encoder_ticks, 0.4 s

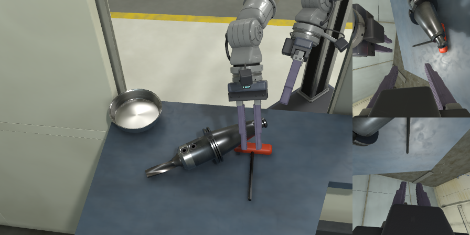R joints -29 125 187 23 -54 160, 760 310 163, 36 56 -74, -70 69 19, 19. L joints 3 3 11 -26 -46 -49, 624 272 184, 67 34 -65, -53 -39 -75, 55. Torso joints 800. Camera 1184 698 930, -34 -55 -76, -81 58 -6
1719,125,187,2312,1437,3870,19,2078,3,11,1756,1520,1487,55,800

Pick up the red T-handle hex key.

1720,125,187,2313,1438,3868,19,2078,3,11,1755,1520,1487,55,753
